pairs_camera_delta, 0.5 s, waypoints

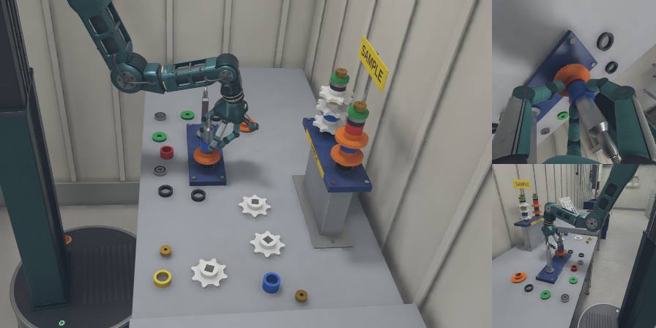R -97 -65 1501, -44 78 44, -82 -15 -56, 45, tips 0 -28 152, 28 16 153, -29 17 154. Base. Camera 995, 9 -78 -62

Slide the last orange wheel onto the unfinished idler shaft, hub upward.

position x=+10 y=-78 z=-58 rotation rx=+8.5 ry=+13.7 rz=-16.3 grip=+22 thumb thumb_x=+0 thumb_y=-14 thumb_z=+0 index index_x=+10 index_y=+5 index_z=+0 middle middle_x=-8 middle_y=+4 middle_z=-1 | base forward=+0 left=+0 turn_left=+0.0
